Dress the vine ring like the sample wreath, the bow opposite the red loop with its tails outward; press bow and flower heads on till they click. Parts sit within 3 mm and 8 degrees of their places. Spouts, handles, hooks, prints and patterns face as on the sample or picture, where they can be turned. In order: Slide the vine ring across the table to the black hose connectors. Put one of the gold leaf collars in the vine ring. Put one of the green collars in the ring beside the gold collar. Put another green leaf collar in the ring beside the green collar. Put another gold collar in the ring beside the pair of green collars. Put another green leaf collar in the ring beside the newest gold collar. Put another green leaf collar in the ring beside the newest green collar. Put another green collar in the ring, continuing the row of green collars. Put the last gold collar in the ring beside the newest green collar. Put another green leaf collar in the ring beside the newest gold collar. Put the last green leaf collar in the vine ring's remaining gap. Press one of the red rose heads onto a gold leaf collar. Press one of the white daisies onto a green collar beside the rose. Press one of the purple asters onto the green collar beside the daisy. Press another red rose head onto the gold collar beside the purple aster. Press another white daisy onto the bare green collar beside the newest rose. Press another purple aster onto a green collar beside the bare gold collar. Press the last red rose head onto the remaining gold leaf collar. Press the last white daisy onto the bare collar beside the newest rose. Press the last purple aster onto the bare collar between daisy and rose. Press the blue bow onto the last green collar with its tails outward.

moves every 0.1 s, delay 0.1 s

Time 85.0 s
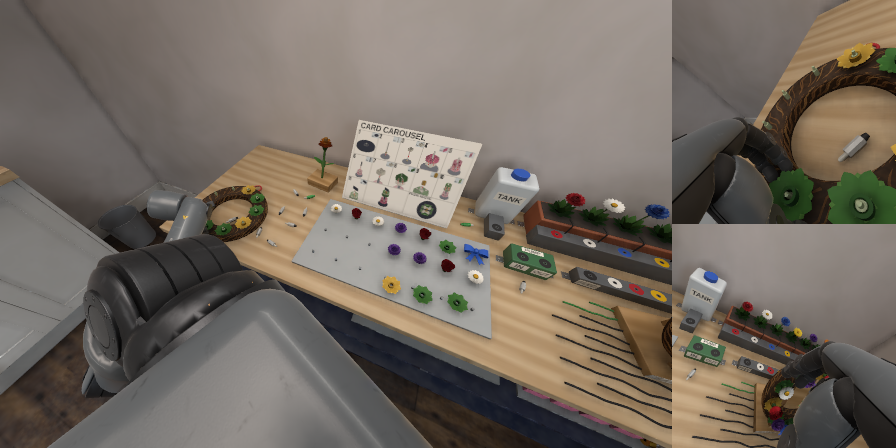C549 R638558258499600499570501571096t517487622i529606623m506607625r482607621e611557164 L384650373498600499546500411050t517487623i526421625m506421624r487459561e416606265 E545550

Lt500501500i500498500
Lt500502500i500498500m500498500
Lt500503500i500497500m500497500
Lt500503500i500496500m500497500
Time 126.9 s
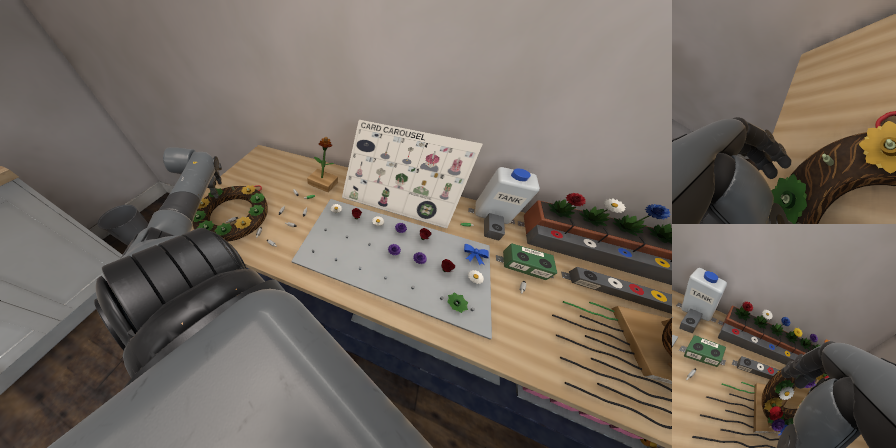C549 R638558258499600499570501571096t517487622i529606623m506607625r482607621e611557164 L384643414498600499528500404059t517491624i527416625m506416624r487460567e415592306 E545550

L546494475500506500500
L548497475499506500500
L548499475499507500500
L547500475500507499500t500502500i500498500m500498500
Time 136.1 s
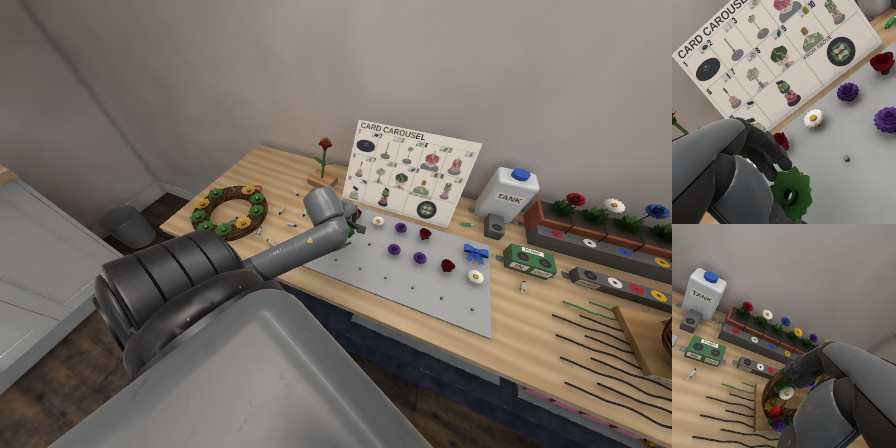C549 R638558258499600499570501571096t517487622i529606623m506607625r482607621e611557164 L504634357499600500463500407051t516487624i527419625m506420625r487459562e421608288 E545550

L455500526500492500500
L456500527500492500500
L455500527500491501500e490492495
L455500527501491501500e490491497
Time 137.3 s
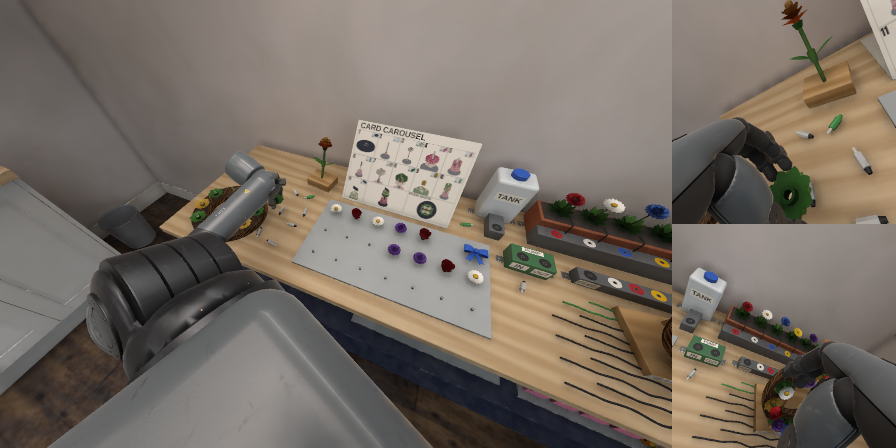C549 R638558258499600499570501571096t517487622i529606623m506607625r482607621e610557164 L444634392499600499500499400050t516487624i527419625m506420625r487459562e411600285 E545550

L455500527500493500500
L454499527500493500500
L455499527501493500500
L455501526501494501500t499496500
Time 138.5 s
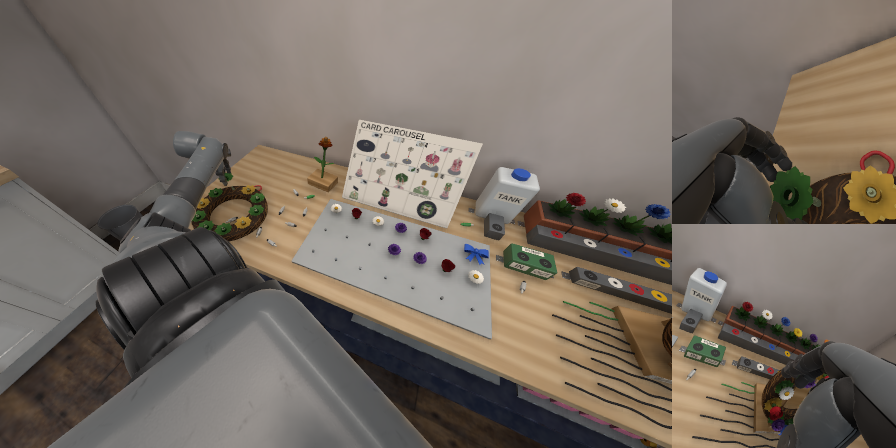C549 R638558258499600499570501571096t517487622i529606623m506607625r482607621e611557164 L391636423499600499524499403050t517487624i527420625m506420624r487459562e415587312 E545550

hold
hold
L501500500
hold
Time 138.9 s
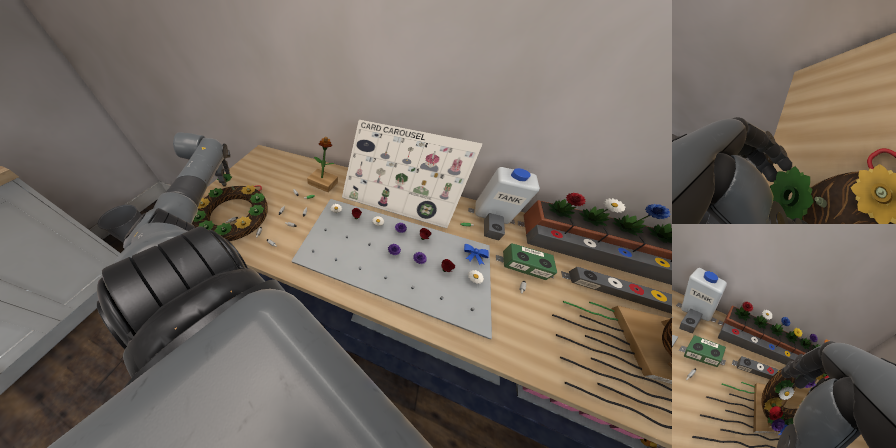C549 R638558258499600499570501571096t517487622i529606623m506607625r482607621e611557164 L389637424498600499525499403050t517487624i527420625m506420624r487459562e416587314 E545550

hold
L501500500
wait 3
L503505501
L506511502
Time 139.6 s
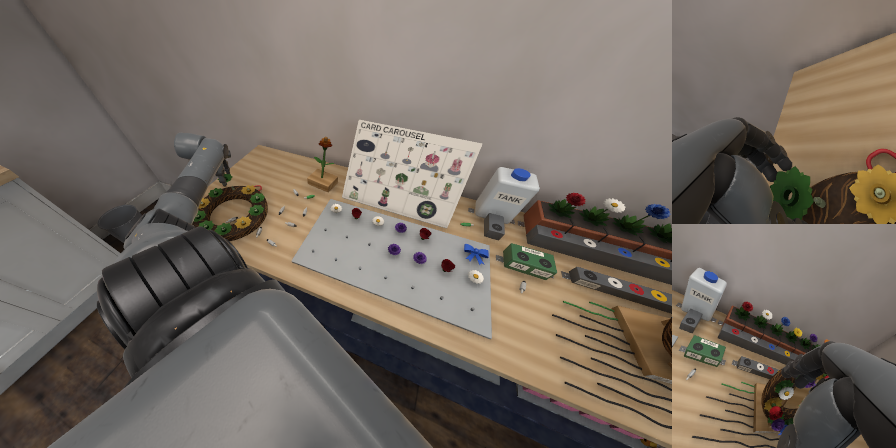C549 R638558258499600499570501571096t517487622i529606623m506607625r482607621e611557164 L390638424498600499525500403050t517487624i527420625m506420624r487459562e416587314 E545550

L507517502500499500500
L505520502500498500500
L503518502
L501515500
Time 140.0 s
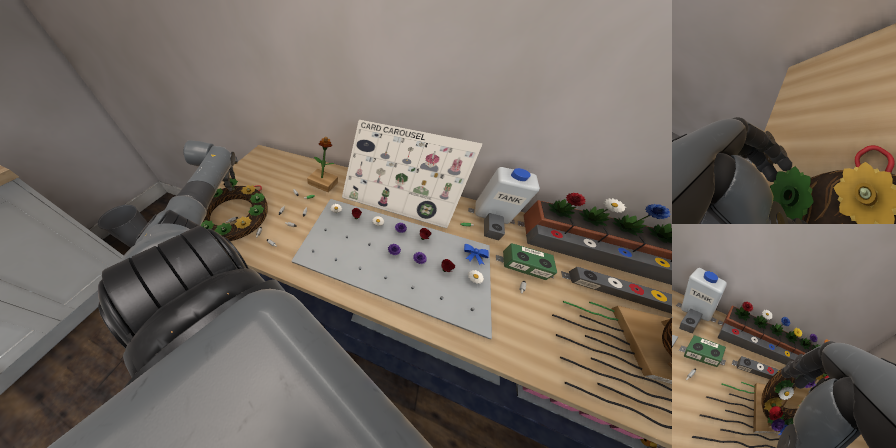C549 R638558258499600499570501571096t517487622i529606623m506607625r482607621e611557164 L392646425498600499527499404050t517487624i527420625m506420624r487459562e420589315 E545550

L501512500
L500510499t500497499i500501500m500501500
L500506500t500499500
L500502500t500501500i500499500m500499500
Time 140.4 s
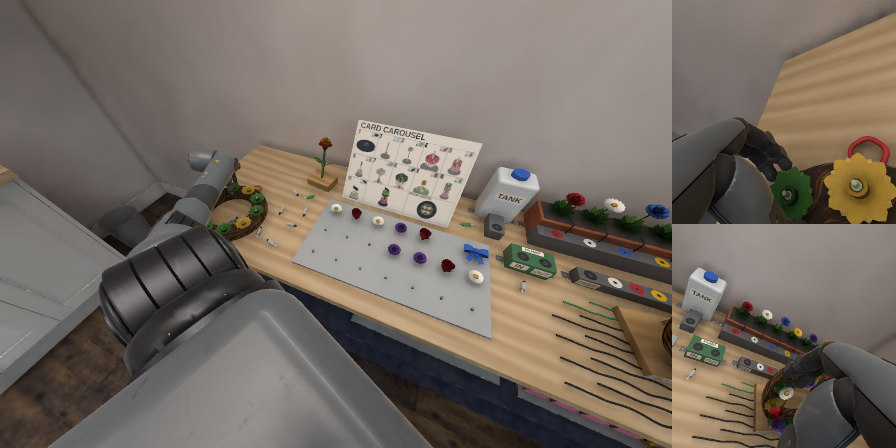C549 R638558258499600499570501571096t517487622i529606623m506607625r482607621e611557164 L392650425498600499527500404051t517487624i527419625m506420624r487459562e421590316 E545550

Lt500501500
Lt500502500i500498500m500498500
Lt500503500i500497500m500497500
hold
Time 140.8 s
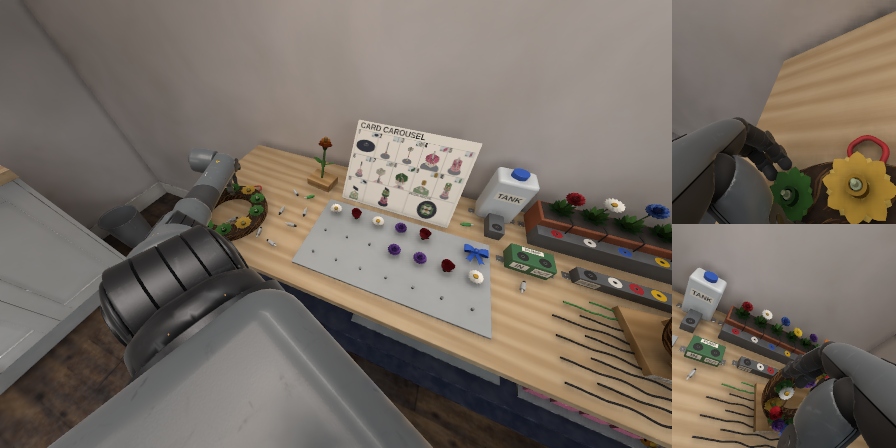C549 R638558258499600499570501571096t517487622i529606623m506607625r482607621e611557164 L392650425498600499527500404054t516489624i527418625m506418624r487459562e421590316 E545550

Lr500501502
Lr500501504
hold
Lm500499500r500500503
hold
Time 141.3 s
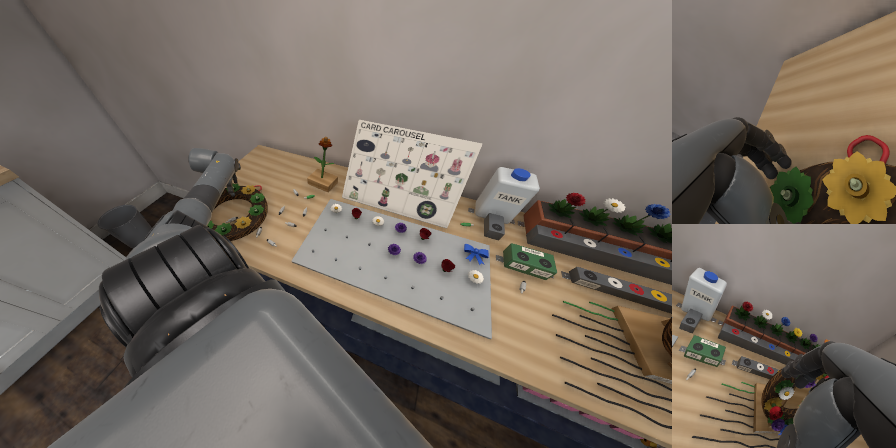C549 R638558258499600499570501571096t517487622i529606623m506607625r482607621e611557164 L392650425498600499527500404058t516491624i527416625m506416624r487460565e421590316 E545550

hold
L500494500
L502487499
L511481497500501500500
L522480493500502500500e488501485
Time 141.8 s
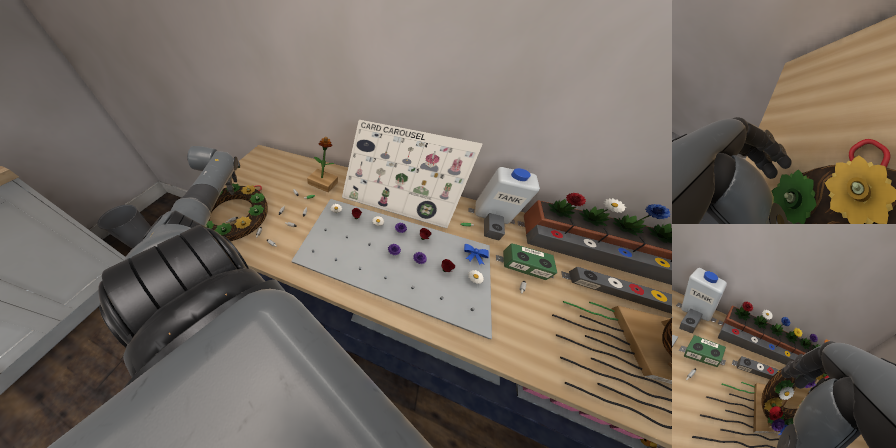C549 R638558258499600499570501571096t517487622i529606623m506607625r482607621e611557164 L393648425498600499527500404059t516491624i527416625m506416624r487460566e420590315 E545550

L534483489500502500500
L544488486500503500500t500498500i500503500m500502501
L549493486500504500500t500496500i500505500m500505501
L550496486499504500500t500496500m500505500
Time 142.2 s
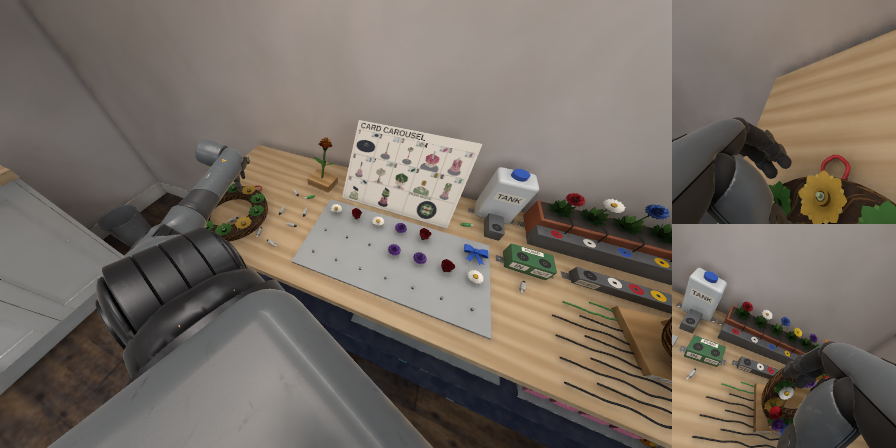C549 R638558258499600499570501571096t517487622i529606623m506607625r482607621e611557164 L407641421498600500524500403058t516491624i527416625m506416624r487460566e416593307 E545550

L552499486499504499500t500496500i500504500m500505500
L551500486500504499500t500496500
L550500486500504500500i500502500m500502500
L551500485499505500500t500499500
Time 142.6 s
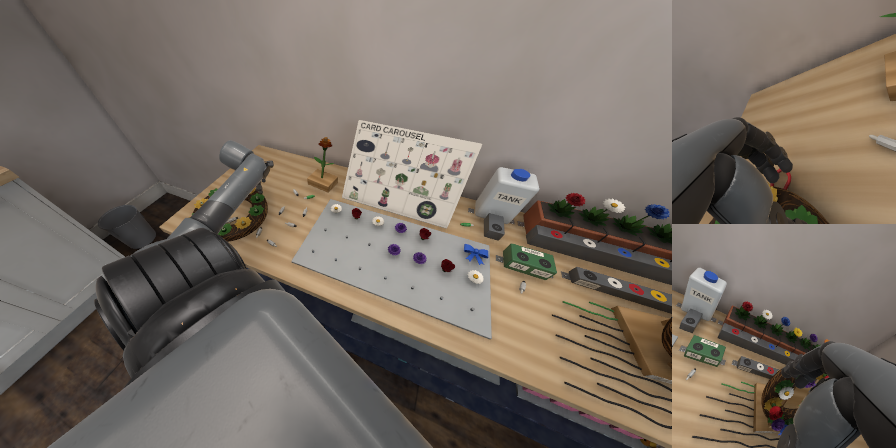C549 R638558258499600499570501571096t517487622i529606623m506607625r482607621e610557164 L429640415498600500518500402048t517486624i526422625m506422625r487460566e418598302 E545550

L551500485499505500500t500497500i500502500m500502500
L551500486500505500500t500499500i500499500m500500499
L551500487500505499500i500499500m500499500e509507502
L551500486500505499500i500499500m500499500e510506504
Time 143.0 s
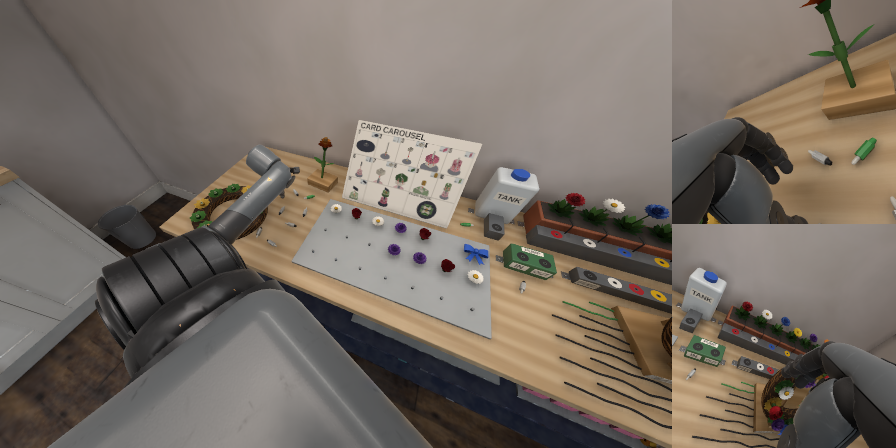C549 R638558258499600499570501571096t517487622i529606623m506607625r482607621e610557164 L454640408498600500510501401044t517483624i526423625m506423624r487460566e423603301 E545550

L550500486500505500500
L551500485500505500500
L551500486499504500500
L551500486499504500500
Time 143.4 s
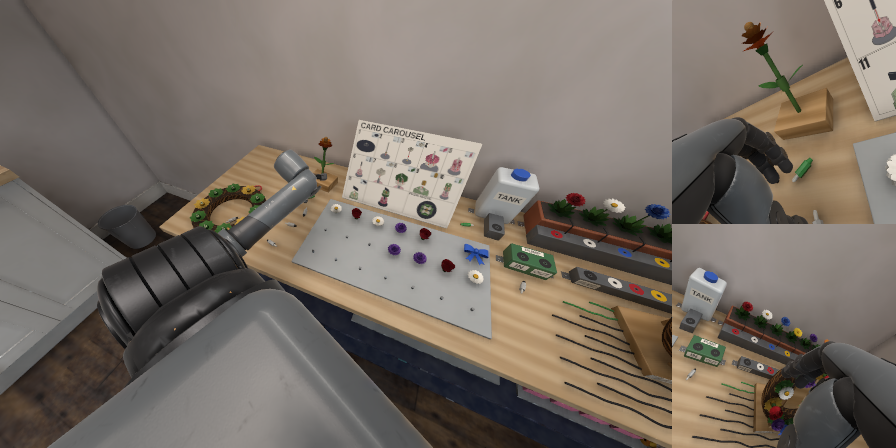C549 R638558258499600499570501571096t517487622i529606623m506607625r482607621e611557164 L476640402498600501503501400045t517484624i526422625m506422625r487460566e429607304 E545550

L550501486500504499500
L550501486500504499500
L550502485500504500500
L549503486500504500500e523504510
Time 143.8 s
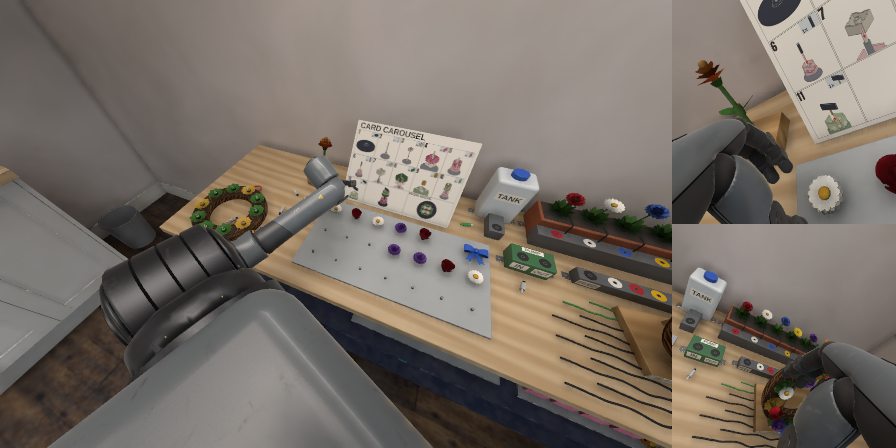C549 R638558258499600499570501571096t517487622i529606623m506607625r482607621e610557164 L496640397498600500498500400045t517484624i526422625m506422625r487460566e437609306 E545550

L542505488
L535506490500502500500
L524508493
L513508496
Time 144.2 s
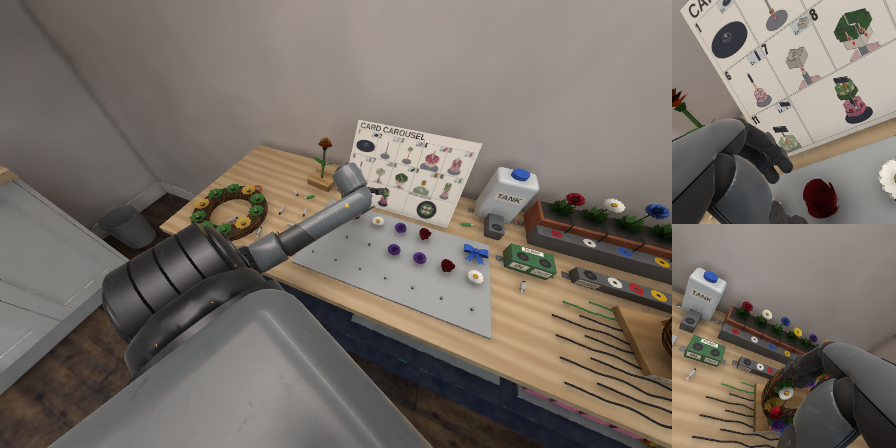C549 R638558258499600499570501571096t517487622i529606623m506607625r482607621e610557164 L515642392498600501494501400045t517484624i526422625m506422625r487460566e446611310 E545550

L505504499500501499500
hold
L499500500
hold
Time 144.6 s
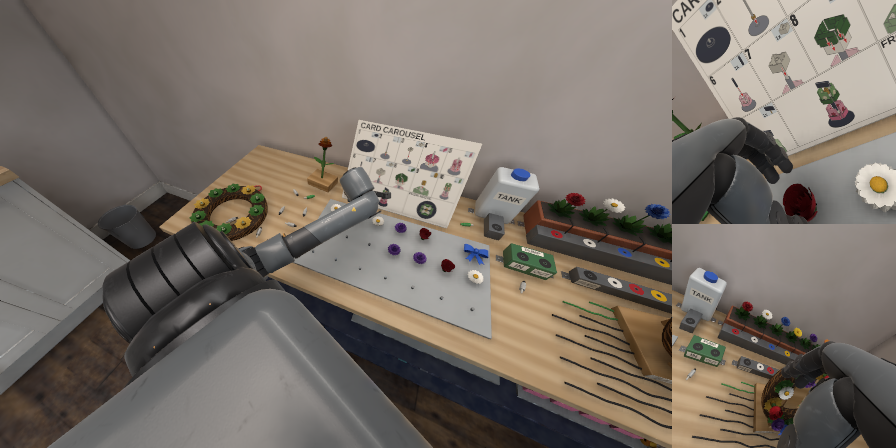C549 R638558258499600499570501571096t517487622i529606623m506607625r482607621e611557164 L518644391499600501493500400045t517484624i526422625m506422625r487460566e448612309 E545550

hold
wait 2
L499500500
hold
hold
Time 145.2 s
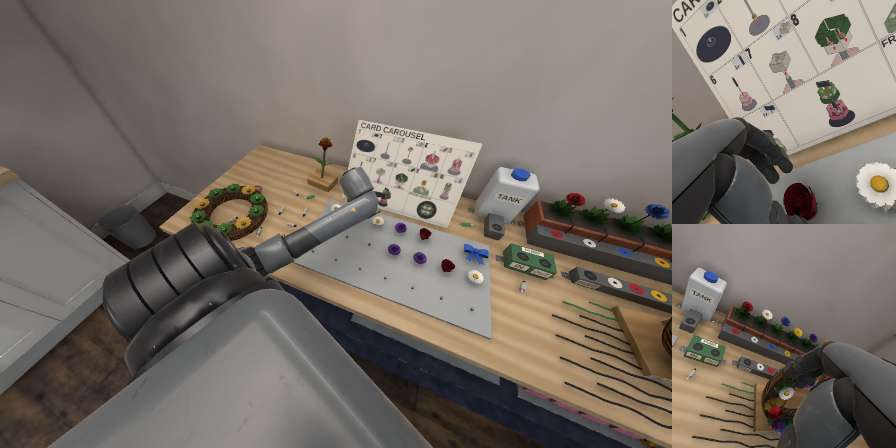C549 R638558258499600499570501571096t517487622i529606623m506607625r482607621e610557164 L518644391499600501493500400045t517484624i526422625m506422625r487460566e448612309 E545550

hold
L500506499
L500512499
L500515500
L500514500
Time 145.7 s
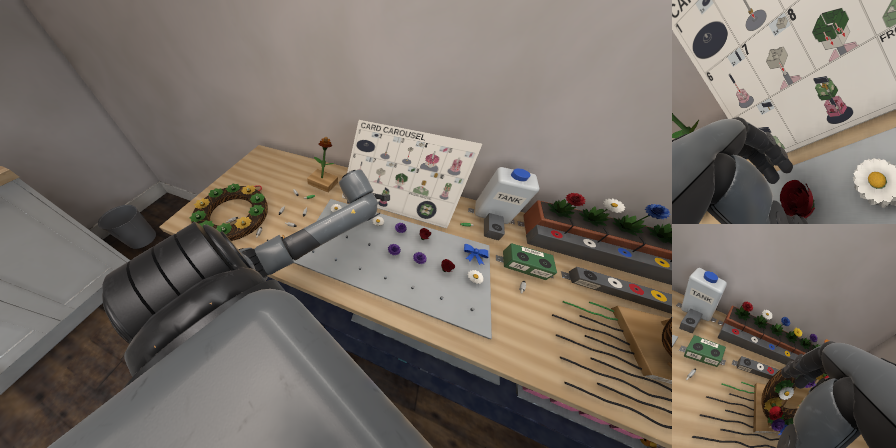C549 R638558258499600499570501571096t517487622i529606623m506607625r482607621e610557164 L518647390499600501493500400045t517484624i526422625m506422625r487460566e448612309 E545550

L500509500
hold
hold
Lt500497500i500503500m500503500
Lt500491500i499508500m500508500
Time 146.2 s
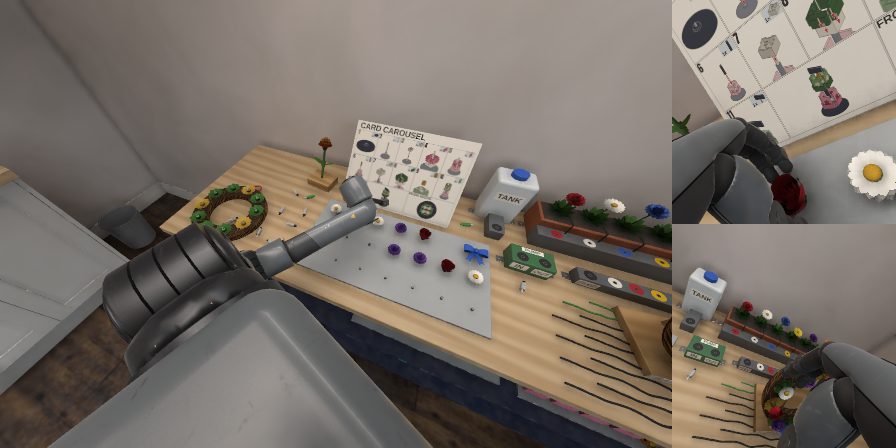C549 R638558258499600499570501571096t517487622i529606623m506607625r482607621e610557164 L518651390499600501493500400045t517483624i526422625m506422625r487460566e448613308 E545550

Lt500488500i499512500m500512500
Lt500495499i500502499m500502499
Lt501491498i500503499m500502499r500500498
Lt502484496i500505498m500504498r500500497
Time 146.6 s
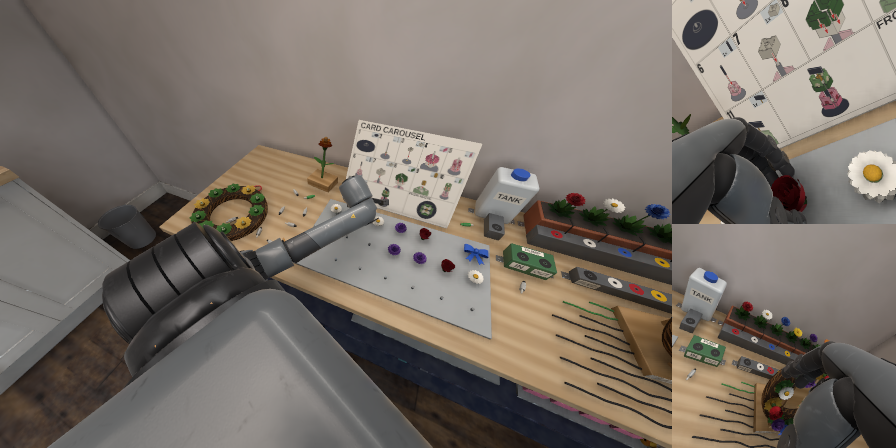C549 R638558258499600499570501571096t517487622i529606623m506607625r482607621e610557164 L518651390499600501493501400033t516479624i526429625m506429625r487460566e448613308 E545550

hold
Lt501486497i499509499m500508498r500500497
Lr500500497
Li499509499
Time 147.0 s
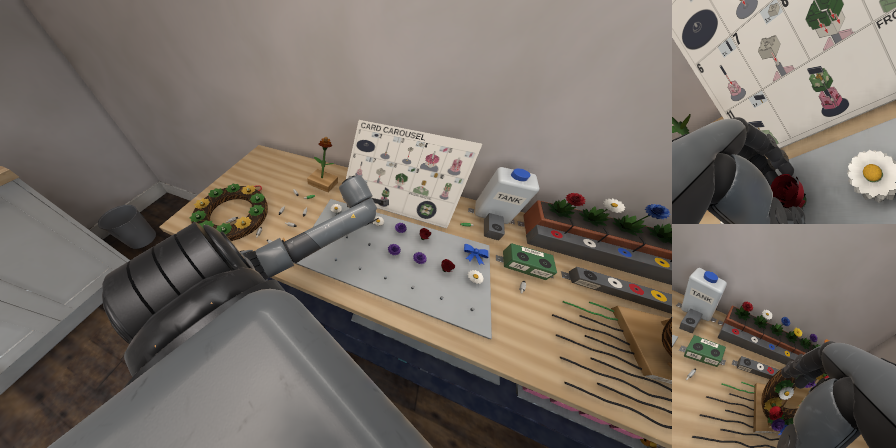C549 R638558258499600499570501571096t517487622i529606623m506607625r482607621e610557164 L518651390499600501493500400030t517475623i526428624m506429624r487459563e448613308 E545550

Lt501486497r500500497
L500499500
L500493500
L499486500r500499498
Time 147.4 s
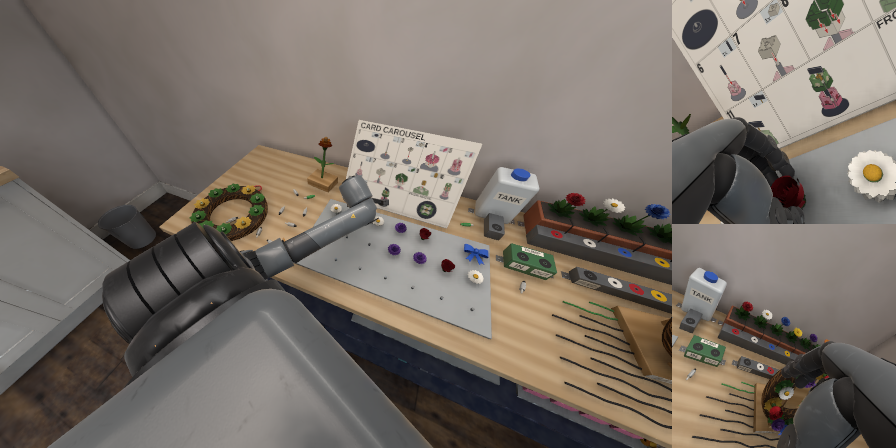C549 R638558258499600499570501571096t517487622i529606623m506607625r482607621e610557164 L518650390499600501493500400027t516474623i526430625m506430624r487459559e448613308 E545550

L494478501
L486472504
L472472508499501500500r500499499e481491504
L460476511e474489501
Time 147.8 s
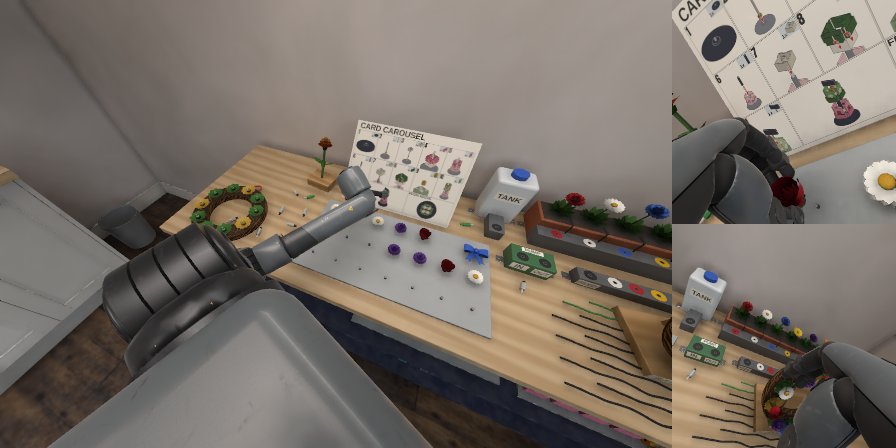C549 R638558258499600499570501571096t517487622i529606623m506607625r482607621e610557164 L514640392499600501492501400027t516474623i526430625m506431624r487458558e444610310 E545550

L453484513500501500500e472490496
L451490514500501500500e472491493
L450495515500501500500
L449498515500501501500
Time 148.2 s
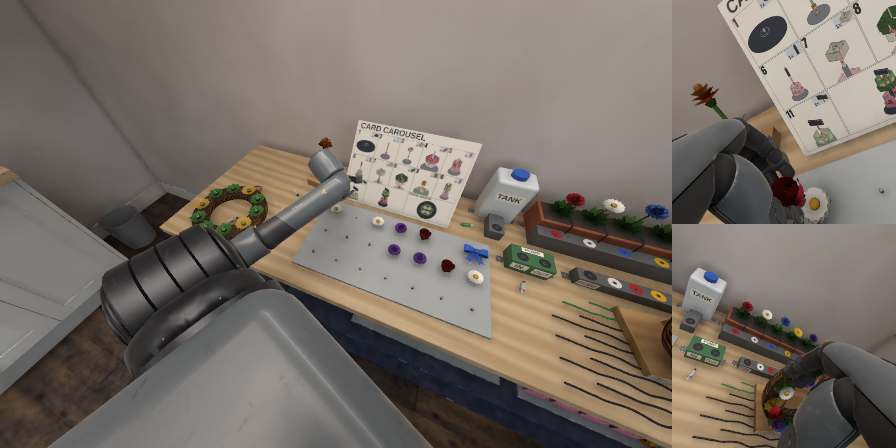C549 R638558258499600499570501571096t517487622i529606623m506607625r482607621e611557164 L494634397499600500491500400027t516474623i526430625m506431624r486458557e432606307 E545550

L449499515500501501500
L449499515500501500500
L449500515500501500500
L449500515
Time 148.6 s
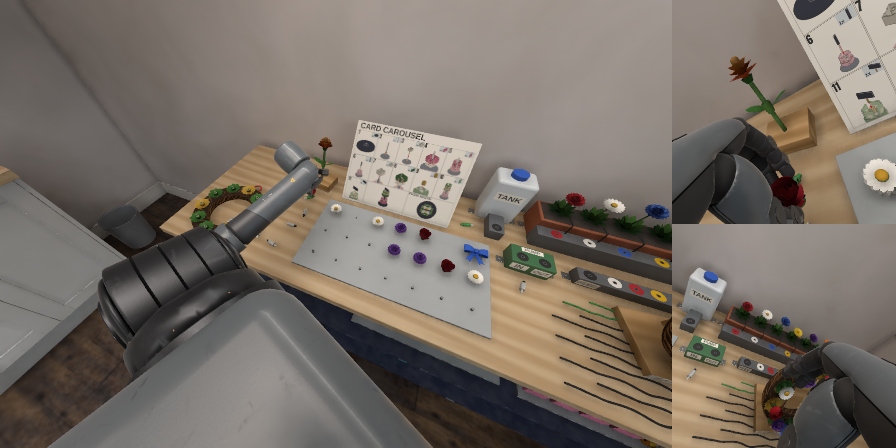C549 R638558258499600499570501571096t517487622i529606623m506607625r482607621e611557164 L471633404499600500489499401027t516474623i526430625m506431624r486458557e423602303 E545550

L449500515501501500500
L449500515501502500500
L449500515
L449500515500501500500
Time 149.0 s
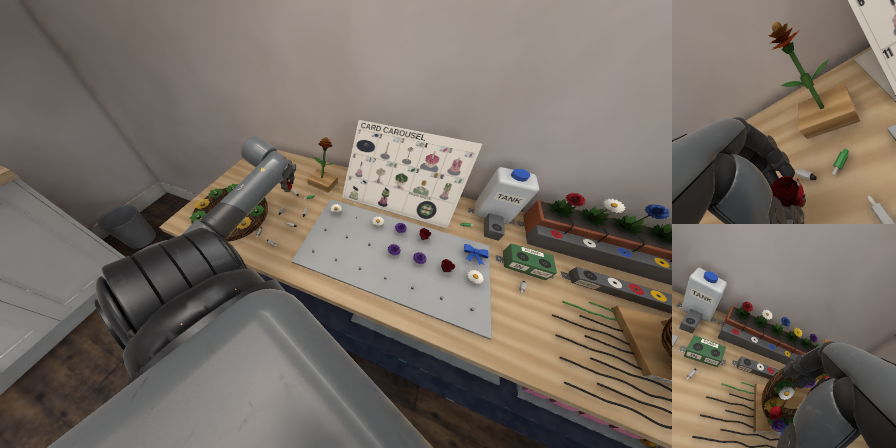C549 R638558258499600499570501571096t517487622i529606623m506607625r482607621e610557164 L451634409498600500487500401027t516474623i526430625m506431624r486458557e418599302 E545550

L449500515
L450500515500501501500
L450501515
L451503515501501500500
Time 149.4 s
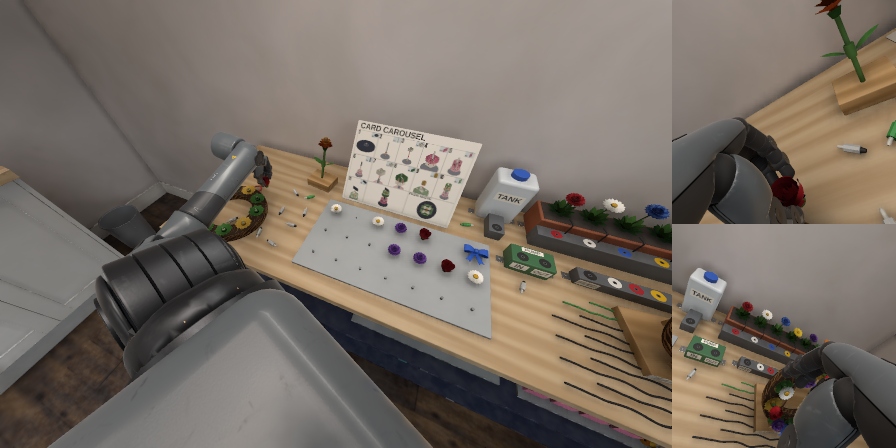C549 R638558258499600499570501571096t517487622i529606623m506607625r482607621e611557164 L426634417498600499485499401027t516474623i526430625m506431624r486458557e414592305 E545550

L457505513
L465506510
L477507506
L487507504
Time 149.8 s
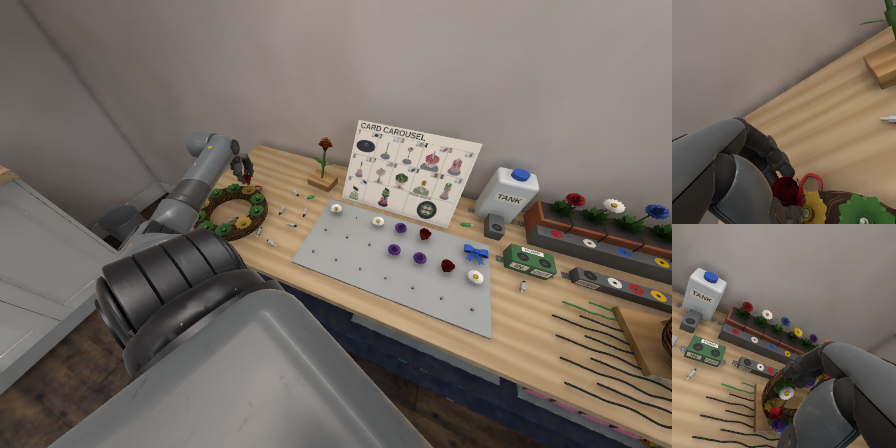C549 R638558258499600499570501571096t517487622i529606623m506607625r482607621e611557164 L410636421499600500484499401027t516474623i526430625m506431624r486458557e414589309 E545550

L495504502
hold
hold
L504504499
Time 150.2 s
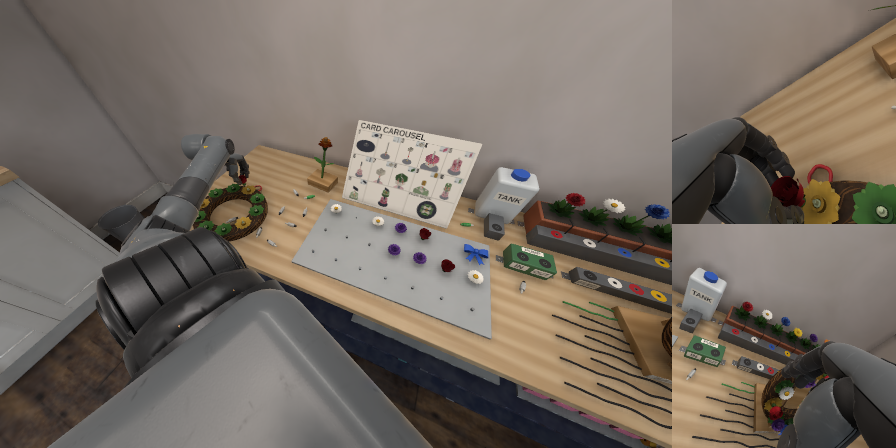C549 R638558258499600499570501571096t517487622i529606623m506607625r482607621e610557164 L407638422498600500484500401027t516474623i526430625m506431624r486458557e415588311 E545550

L507507498500500499500
L506508499
L503508500500500499500
L501508499
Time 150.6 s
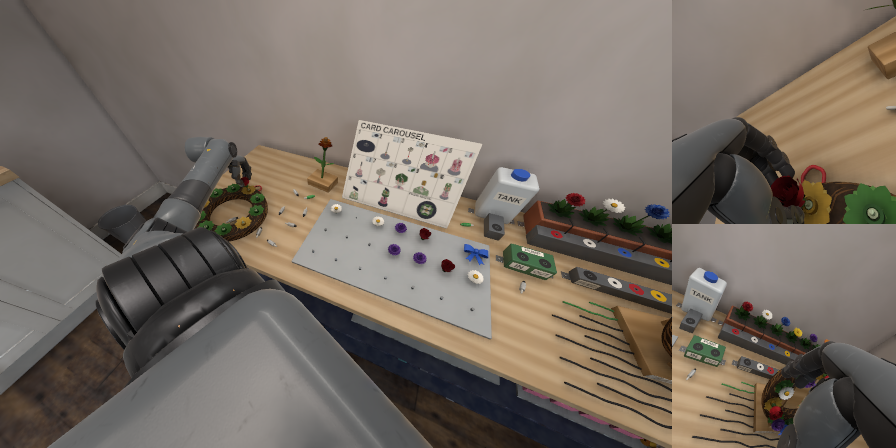C549 R638558258499600499570501571096t517487622i529606623m506607625r482607621e611557164 L409640422499600500484500401027t516474623i526430625m506431624r486458557e416590310 E545550

L500506499
hold
hold
hold
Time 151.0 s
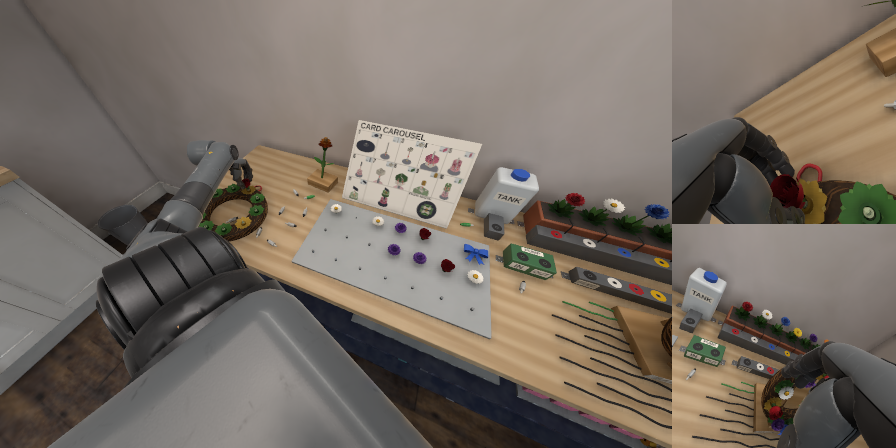C549 R638558258499600499570501571096t517487622i529606623m506607625r482607621e610557164 L409642422500600500484500401030t516476624i526429625m506429624r486458557e416590310 E545550

L500504500t502483495i499510497m500509497
L500506500t503472491i499515496m500513496
L499508500t504470489i499516495m500514495
L499509500t504469489
L500511500m500514495
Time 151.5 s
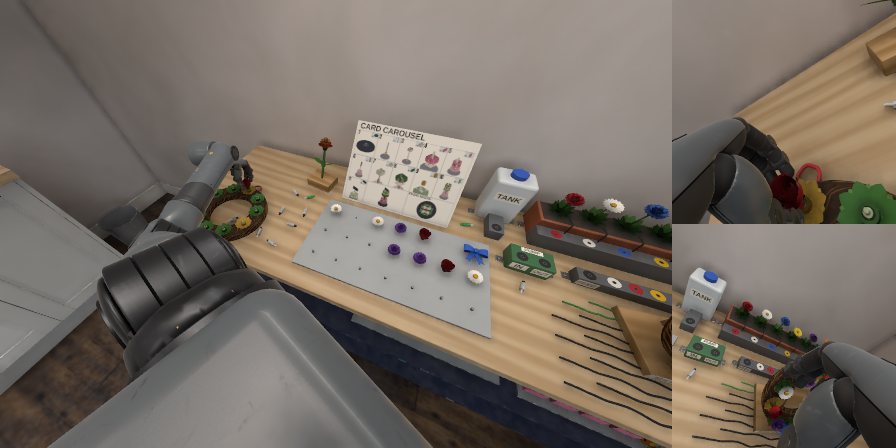C549 R638558258499600499570501571096t517487622i529606623m506607625r482607621e610557165 L409643422500600500484500401030t516476623i526429624m506430624r486458557e416591311 E545550

L499512500
L499510500i499516496
hold
hold
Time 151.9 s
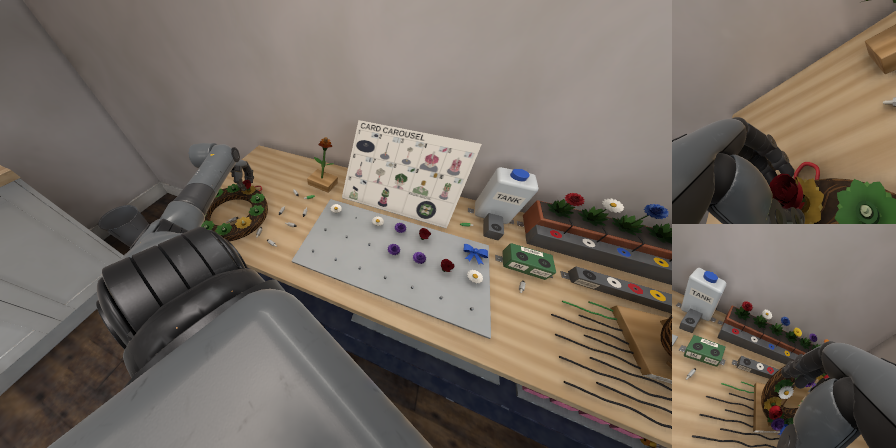C549 R638558258499600500570501571096t517487622i529606623m506607625r482607621e610557165 L409644423500600501484501401029t516476623i526429624m506430624r486458557e417591312 E545550

L499505500
L499503500
L499501500
L499500500t503476493i499512497m500511497
Lt501492498i500504499m500504499
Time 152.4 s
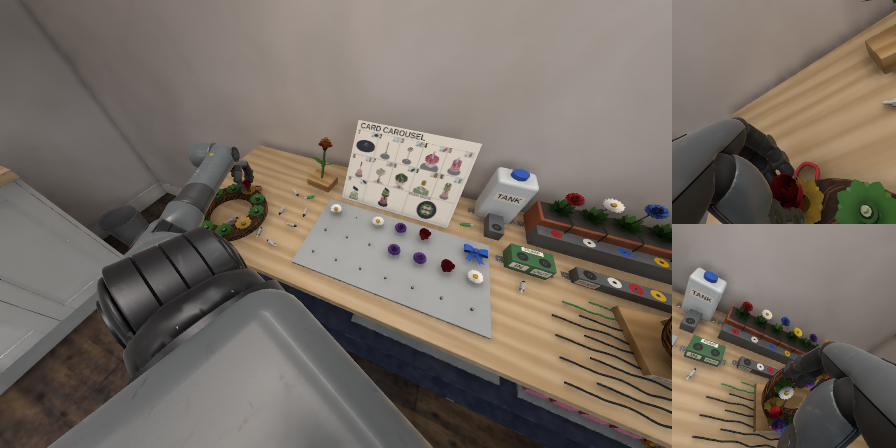C549 R638558258499600499570501571096t517487622i529606623m506607625r482607621e610557164 L409644422500600500484500401030t516476623i526429624m506430624r486458557e417591311 E545550

L499500500t500501500i500499500m500499500
Lt500501500i500499500
L500500500t500501500i500499500m500499500
Lt500502500i500498500m500498500
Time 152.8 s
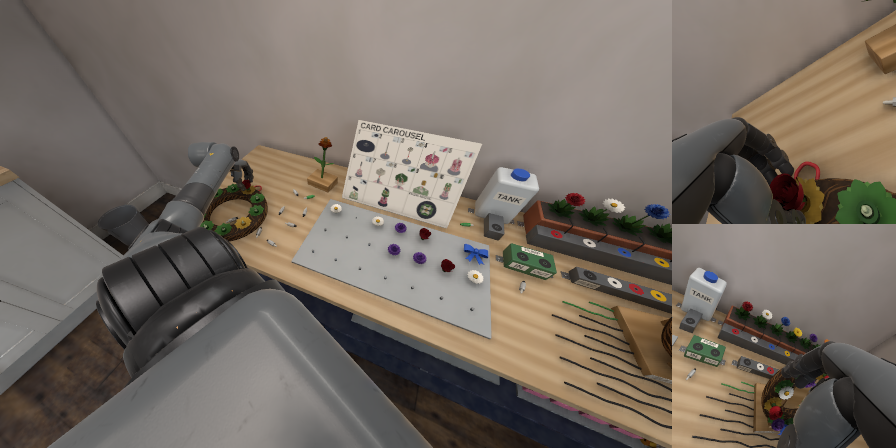C549 R638558258499600499570501571096t517487622i529606623m506607625r482607621e610557164 L409644422500600500484500401034t516478623i526427625m506428624r486458557e417591310 E545550

Lt500506500i500495500m500495500r500501501
Li500495500m500495500r500501505
L500498500t501503500i500498500m500497500r500501505
L500493500i500501500m500500501r500501506
L500487500m500501500r500501505e494494498
